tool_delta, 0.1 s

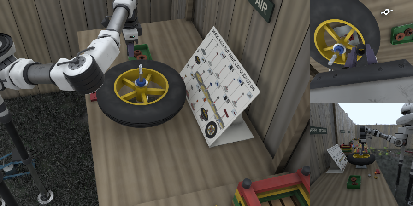R -92 775 1042, 0 100 1, -24 -1 97, 25. Base. Camera 1823, 0 71 70, 100 -1 0

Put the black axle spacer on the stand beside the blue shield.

R489452471500500500476 B500500500
